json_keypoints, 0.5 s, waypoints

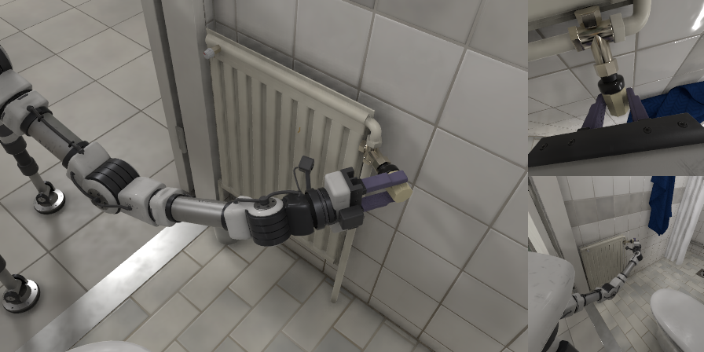R 1013 -330 596, 98 18 10, -10 -2 99, 37. Camera 751 -803 1179, 5 66 -75, 100 -8 0
{"arm": {"points": [895.0, -351.6, 583.2, 1015.4, -329.8, 567.4, 1009.7, -331.1, 623.8]}}

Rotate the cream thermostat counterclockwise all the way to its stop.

{"arm": {"points": [899.0, -347.4, 560.1, 1019.6, -326.3, 568.4, 1005.8, -330.2, 618.0]}}
